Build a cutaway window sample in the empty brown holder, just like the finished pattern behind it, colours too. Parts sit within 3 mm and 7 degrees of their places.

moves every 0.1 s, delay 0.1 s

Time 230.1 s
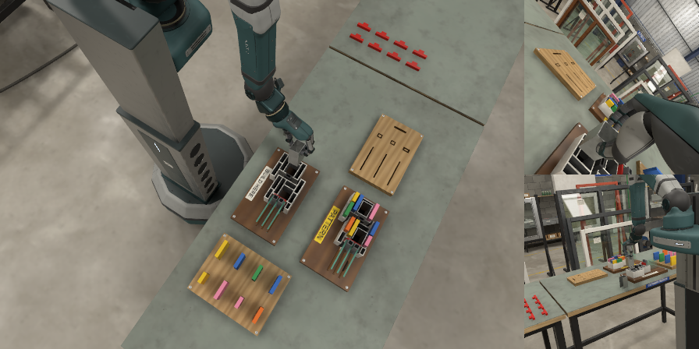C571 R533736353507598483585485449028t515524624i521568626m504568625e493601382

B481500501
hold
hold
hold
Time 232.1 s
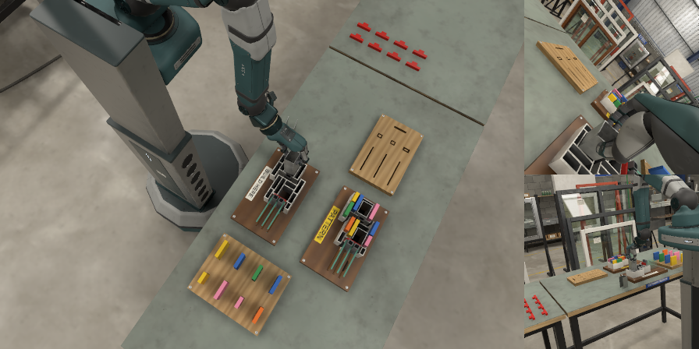C571 R531743351509598484586484452028t515524624i521568626m504568625e494608374

R502501500504501504500
R504503497505501506500
R505504495505501507500
R505504495505501507500
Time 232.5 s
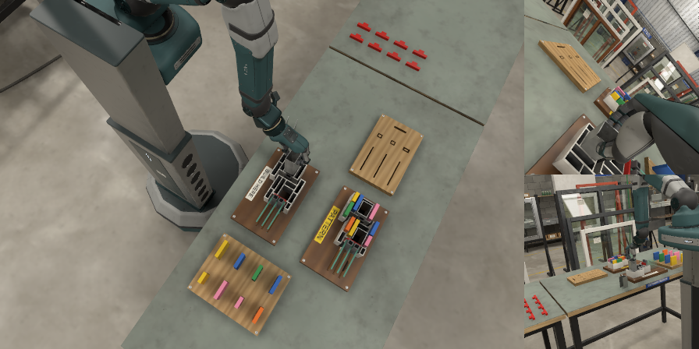C571 R532744351504599489587491451028t515524624i521568626m504568625e494607374

R503502497503500505500
hold
hold
hold
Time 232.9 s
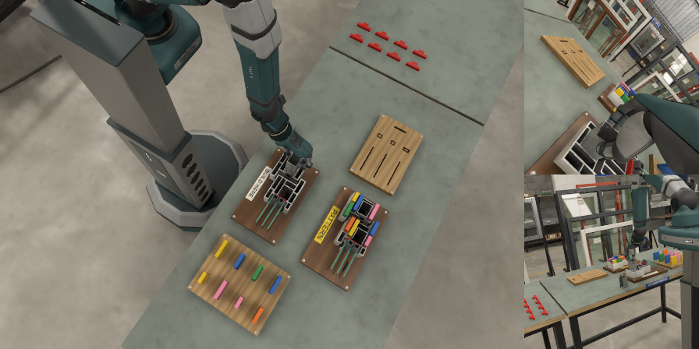C571 R533746349497600494587500450028t515524624i521568626m504568625e493607374

R499502498
R498505497
R498507497
R499508497
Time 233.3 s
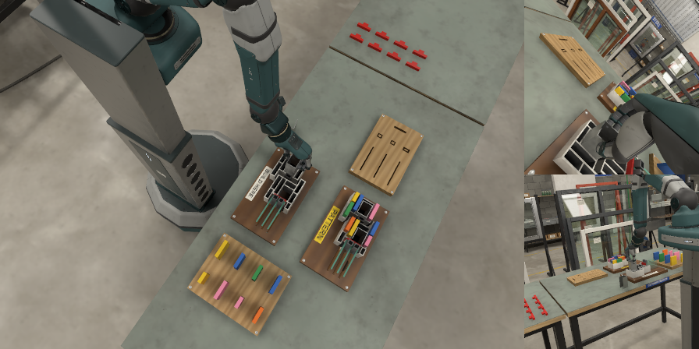C571 R533747349497600493587499450028t515524624i521568626m504568625e494608373

R499510498
R499512499500500500500
R499514499
R499514499
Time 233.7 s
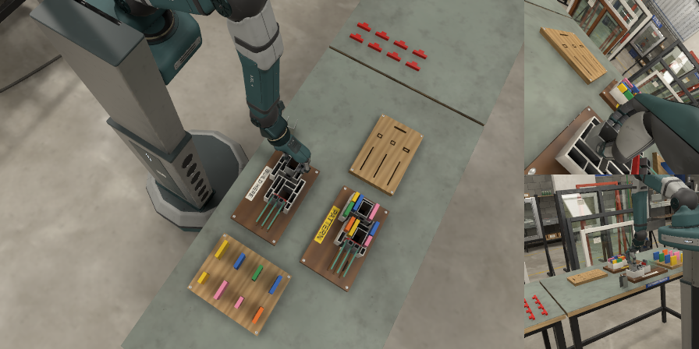C571 R533752348497600493586500450028t515524624i521568626m504568626e495612372

R499512500
R500509500
R500504500
R499501500
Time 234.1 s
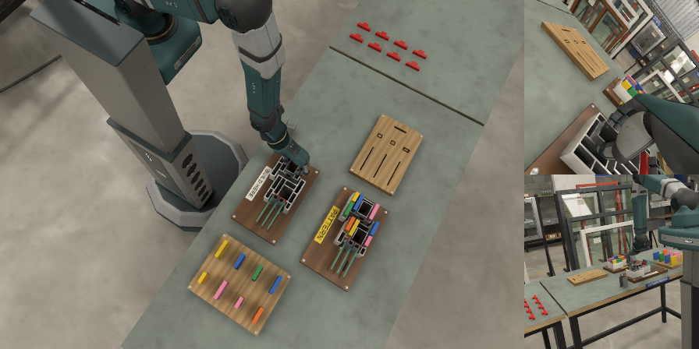C571 R533757348497600493586500450028t515524624i521568626m504568626e497617370

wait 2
Rt500514497i500490497m500494498
Rt500505499i500497499m500498499
Rt500499500i500501500m500501500
Rt500497500i500503500m500503500
Rt500495500i500505500m500505500
Rt500495500i500506500m500506500
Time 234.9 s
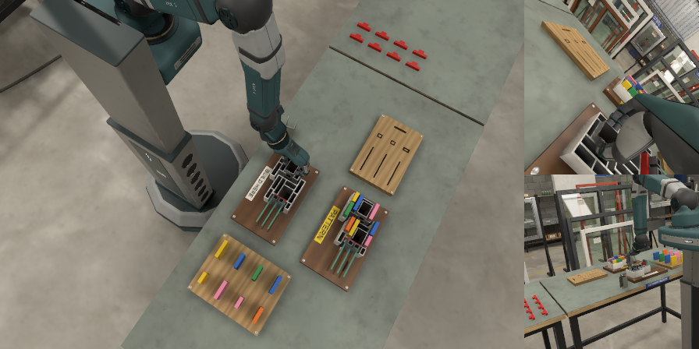C571 R533757348497600493586500450032t515522625i521570626m504570626e498617370

Rt500497500i500504500m500504500
Rt500499500
R500499500t500501500
R500493500
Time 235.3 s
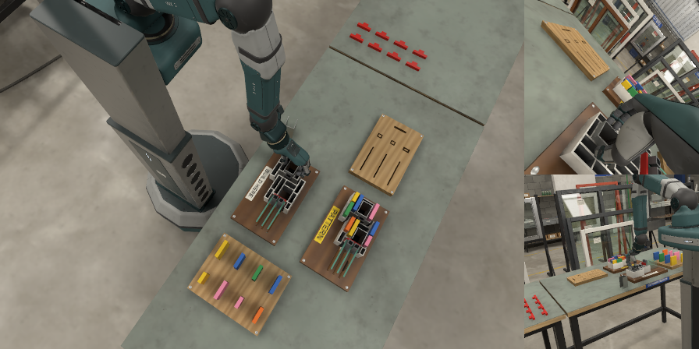C571 R533757348497600493586500450042t515518625i521575626m504575626e498617370

R500485500
R500475500
R499470502501501500500
R495472513508507500500
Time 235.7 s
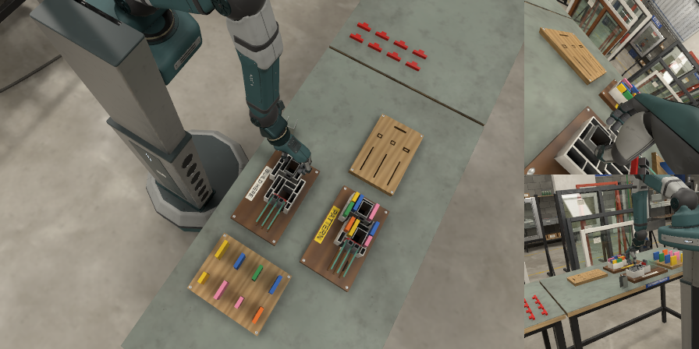C571 R533749348497600493586499450041t515519625i521575626m504575626e495611372

R491477525515514501500
R489484533519519502500
R487491537521522503500
R486494540520524504500
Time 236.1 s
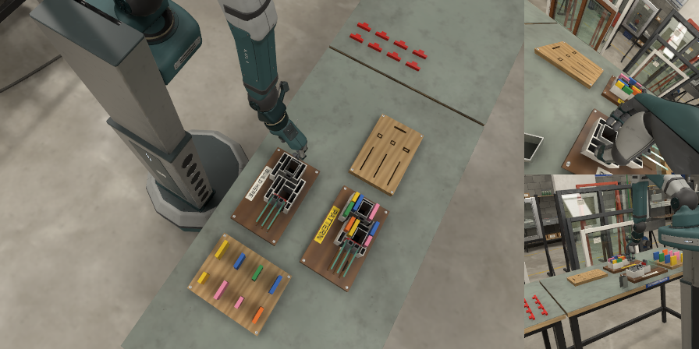C571 R529740360497599517573514433041t515519625i521575626m504575626e490600378

R486494541519524505500
R486493543518525507500
R485493545517525509500
R485493547515525511500
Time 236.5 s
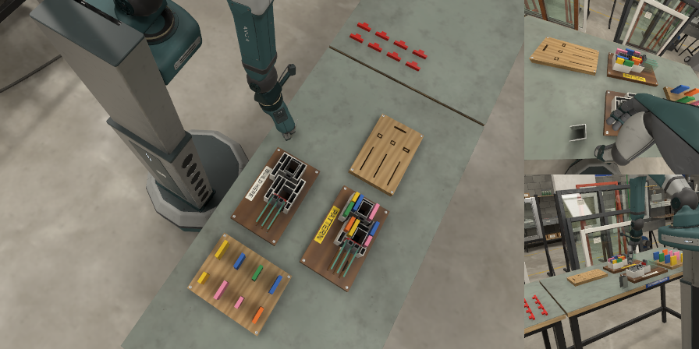C571 R522737379501589545542540419041t515519625i521575626m504575626e489594386

R485493548513524512500
R485493549510523513500
R486493546507521514500
R491496529504513509500
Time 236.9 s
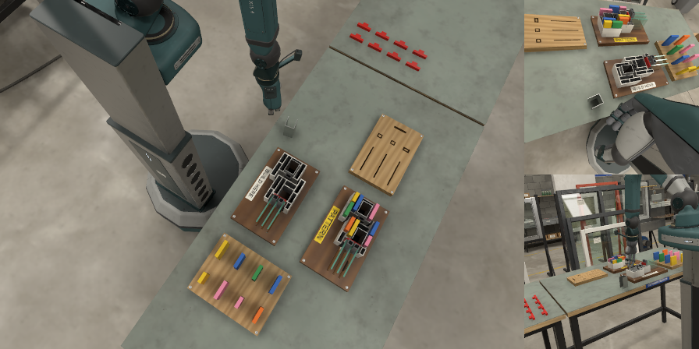C571 R516734401505581559503559419041t515519625i521575626m504575626e488589398

R498498510501504503500
R500500500
hold
R501499499500498500500
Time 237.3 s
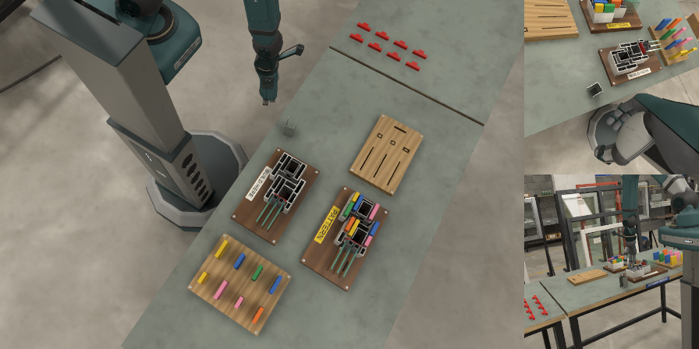C571 R514733405505580560493560420041t515519625i521575626m504575626e488588403

R505491493500490500500
R508484486500481500500
R510486482500475500500
R511492480500471500500
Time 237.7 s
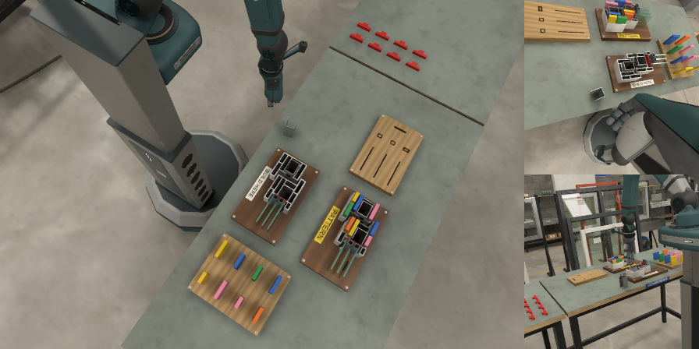C571 R516728401493580560509560421041t515519625i521575626m504575626e486586401

R511496480500469501500
R511496481500469500500
R511495481500470500500
R510495482500470500500
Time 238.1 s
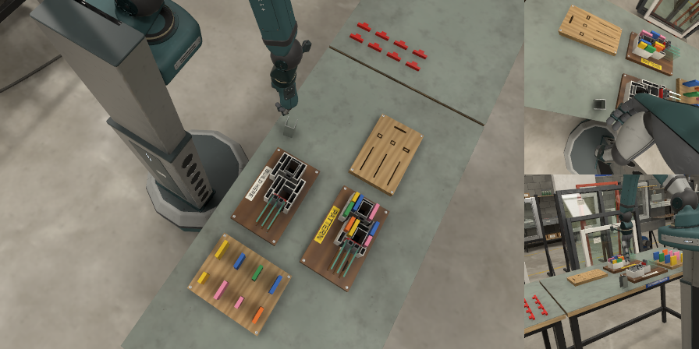C571 R520726392467580550544560433041t515519625i521575626m504575626e485587397

R510496483500469500500
R510496483500469500500
R510496484500470500500
R509496484500469500500
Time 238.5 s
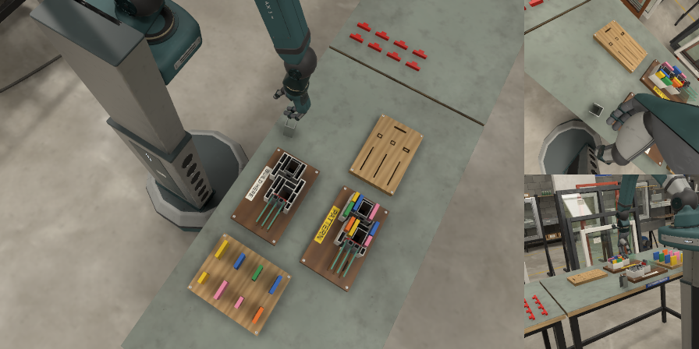C571 R523724384448580530569561460041t515519625i521575626m504575626e487589394

R508496484500469500500
R508495484500470500500
R508495484500470499500
R507496485500469500500
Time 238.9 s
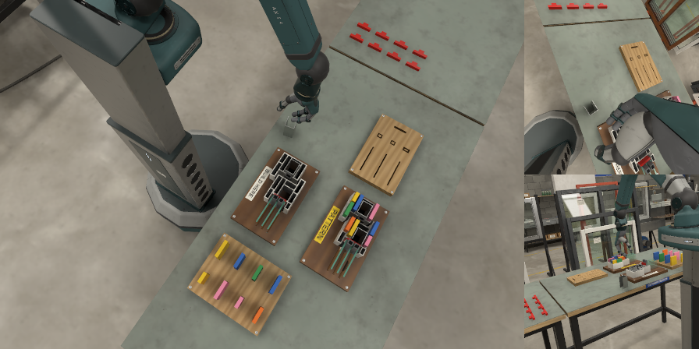C571 R527722376440580504579561496041t515519625i521575626m504575626e488591392

R507496485500469500500
R507496484500470500500
R506496484500470500500
R505496485500471500500
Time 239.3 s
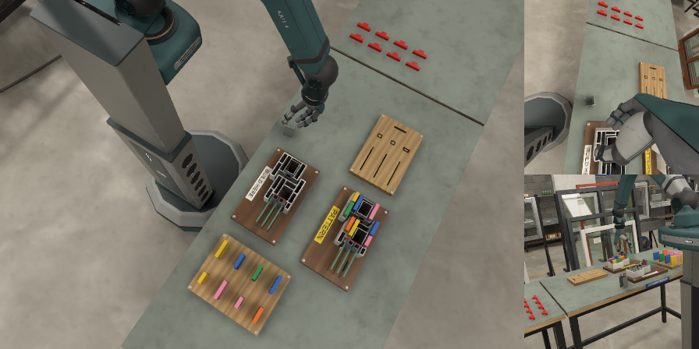C571 R530720367446580473571560536041t515519625i521575626m504575626e489592390

R503497491500482500500
hold
R500500500
R500500500500500500500
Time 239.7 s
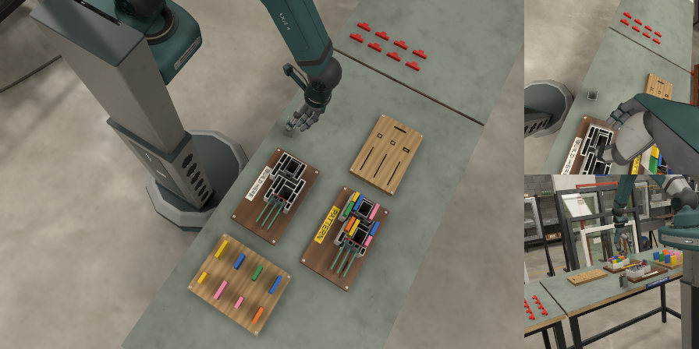C571 R531720364451580465564560547041t515519625i521575626m504575626e489593390

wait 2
Rt509506500i501512500m500505501
Rt537524494i505531497m500525503
Rt551544480i510556481m501553495
Rt540559464i511554472m502567478
Rt519548466m502551474
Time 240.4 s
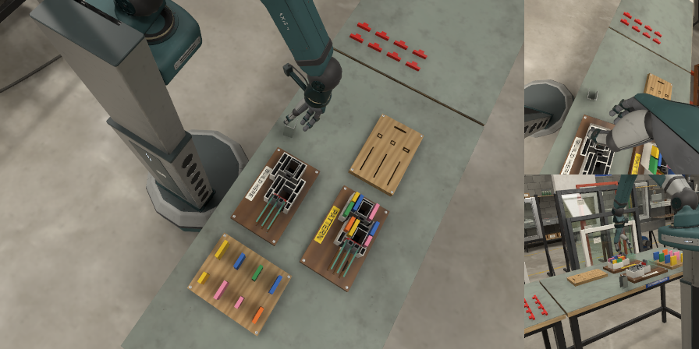C571 R531720364451580465564560547050t550540620i526608622m504602629e489593390

Rt502528479i504518482m501527478
Rt500508493m501512487
Rt497503499
R500501501t499502500
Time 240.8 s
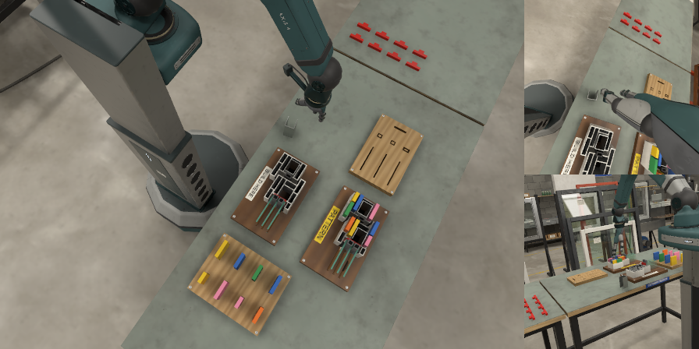C571 R531720364451580465564560547049t570586587i534646594m505654601e489593390

R493511504
R483526508
R478534509
R477535510
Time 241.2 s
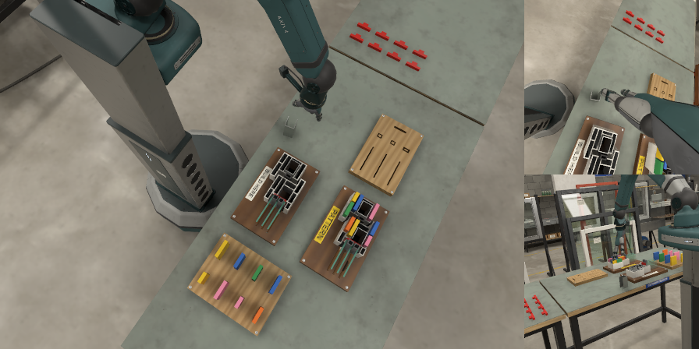C571 R528725366451580465564560547049t569588587i534646593m506657597e490594389

R479532510
R482528509
R487523506
R493519503
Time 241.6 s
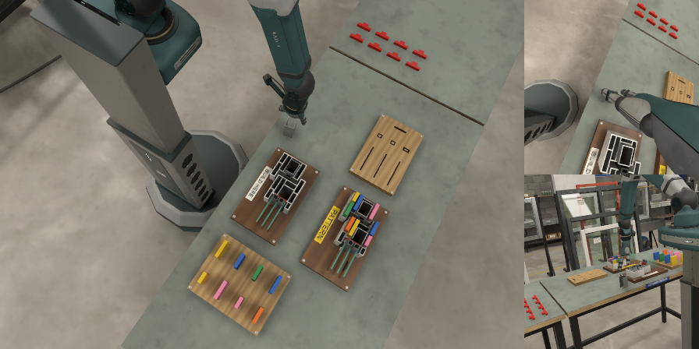C571 R519739370451580465564560547049t569588587i534646593m506657597e495600387

R497516501
R499514500
R500512500
R500510500
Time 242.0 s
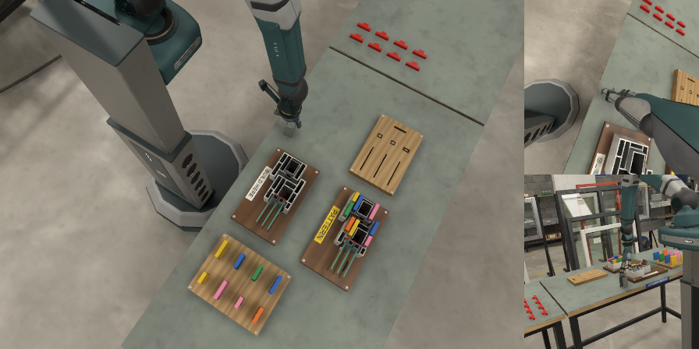C571 R517748371451580465564560547049t569588587i534646593m506657597e499606385

R500507500
hold
hold
R494500509500513500500
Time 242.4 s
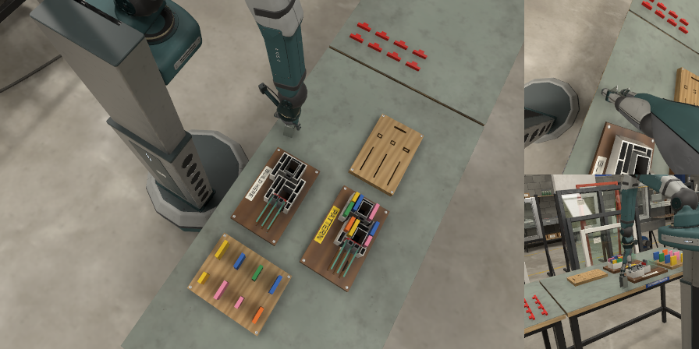C571 R517750371451580465564560547049t569588587i534646593m506657597e500607385

R489500517500527500500
R489499520500531500500
R492499520500531500500
R494500521500531500500
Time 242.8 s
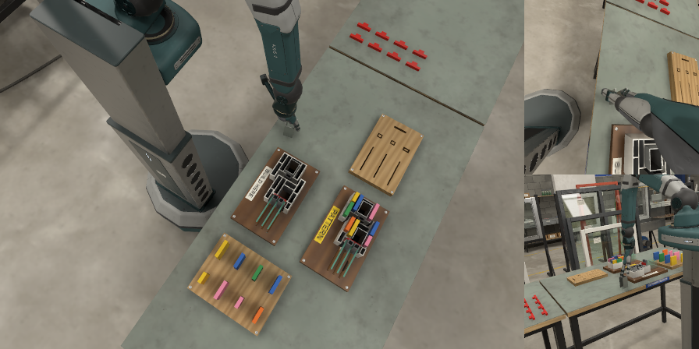C571 R513750377443580482576560525049t569588587i534646593m506657597e500606386

R496501521500531500500
R498500520500531500500
R500500519500532500500
R503500519500532500500
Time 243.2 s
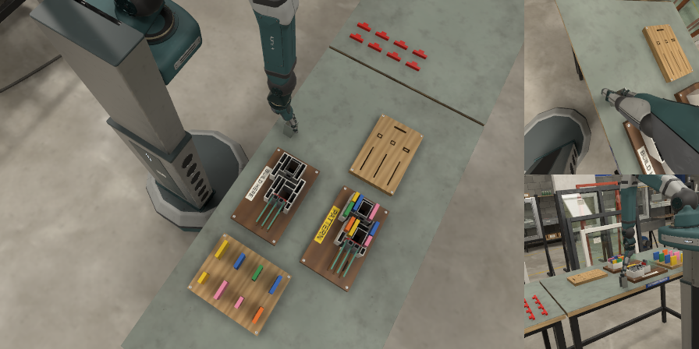C571 R511750387441580510579560487049t569588587i534646593m506657597e500605389

R505500519500531500500m500499501
R508500518500531500500
R510500517500531500500
R511500515500531500500
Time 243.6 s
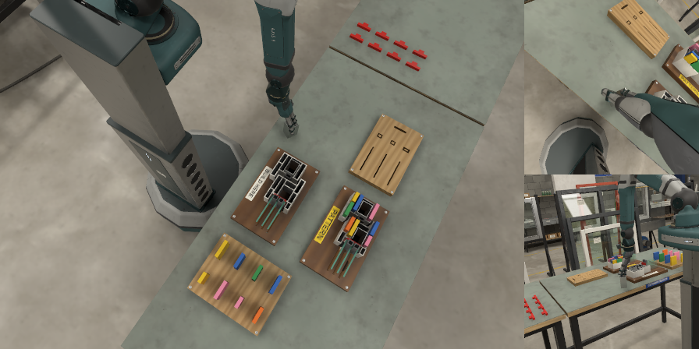C571 R514750396452580536564560452048t569588587i534646593m506657597e501604394

R513500514500532500500
R515500513500532500500
R516500511500531500500
R517500508500531500500
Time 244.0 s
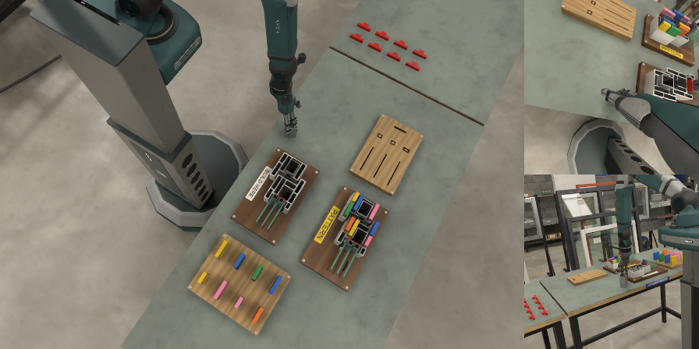C571 R522750404477580556530560426048t569588587i534646593m506657597e503605400

R518500506500531500500
R519500504500531500500
R519500502500532500500
R519500500500532500500
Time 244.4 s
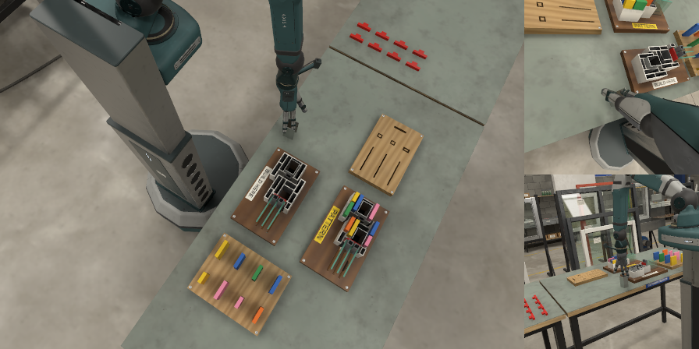C571 R530750406502580560497560420048t569588587i534646593m506657597e504605402

R519500497500531500500
R519500495500531500500
R518500493500531500500
R517500491500531499500
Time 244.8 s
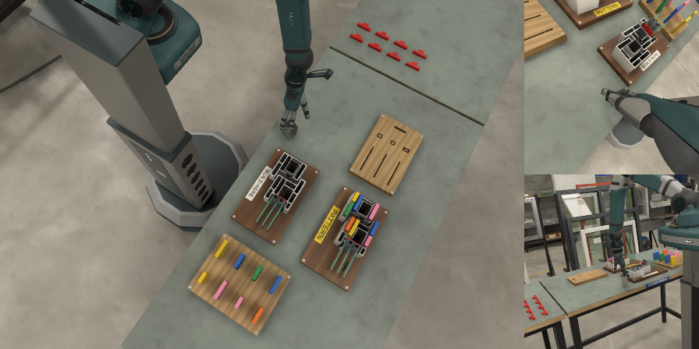C571 R540750405532580551456560433048t569588587i534646593m506657597e506607404

R515500489500531499500
R514500487500531500500
R513500485500532500500
R511500484500532500500m500499501
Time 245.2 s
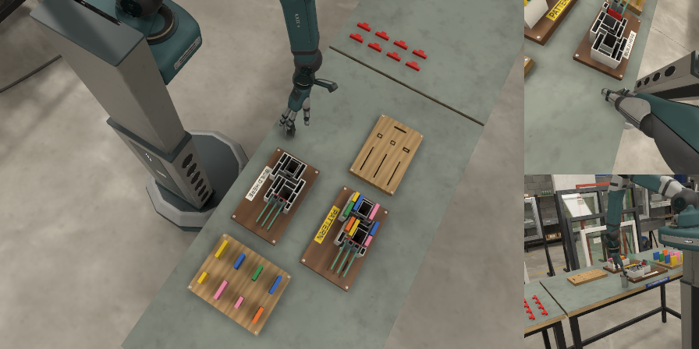C571 R547750398552580530430560461048t569588587i534646593m506657597e507609403

R507500485500527500500m500499502
R501500498500506500500m500498502
R496498511500486500500m501498503
R497489511500486500500
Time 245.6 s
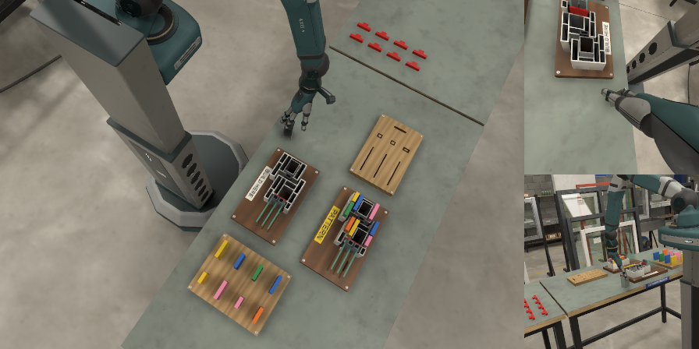C571 R550750394558580515422560480048t569588587i534646593m505657598e507610402

R499479504500494499500m500501499
R499475499500496499500m500502498
R498477498500493498500
R496488496499484496500
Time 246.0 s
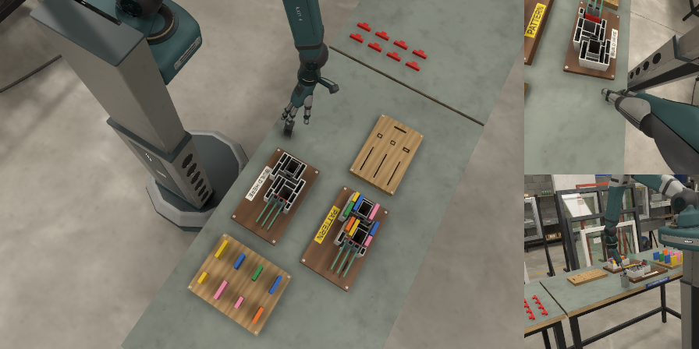C571 R549742397556580523427560469048t569588587i534646593m506656599e503603403

R494499494498476494500
R493504493496473493500
R493504493495472492500
R493504493494472493500
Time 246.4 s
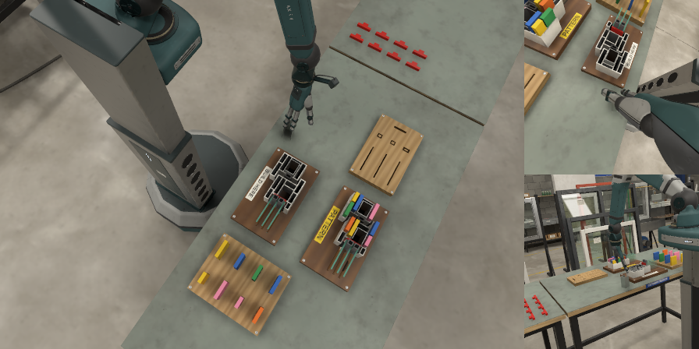C571 R546740395552576538445564446049t569588587i534646593m506657598e500600401

R493504493493473494500
R494504494493473494500
R494504494492473494500
R494504494491473495500
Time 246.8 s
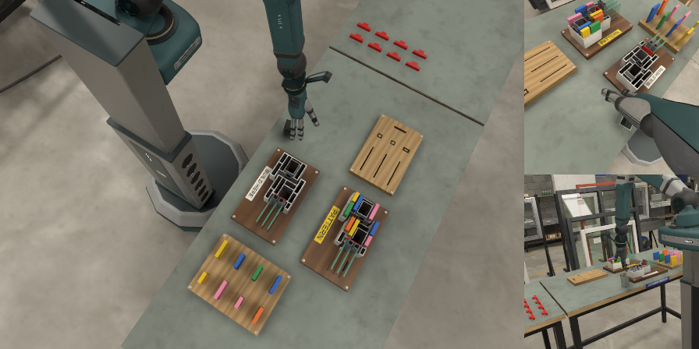C571 R543742393541576550480561424049t569588587i534646593m506657598e499601397

R493504495490473495500
R494503495489474495500
R494503496489476496500
R496502498493485498500
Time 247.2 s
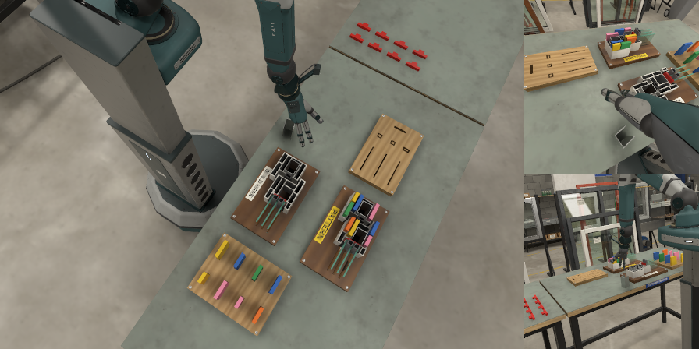C571 R540744391525582552518549415049t569588587i534646593m506657598e500602394

hold
hold
R498501498495489498500
R496502497489478497500
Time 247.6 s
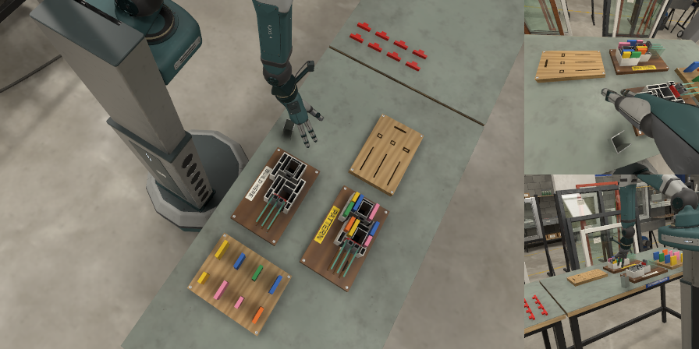C571 R539744390520584550530543415049t569588587i534646593m506657598e500602393

R494503497487475497500
R494503497486475497500
R494503498485475497500
R494503498485475498500
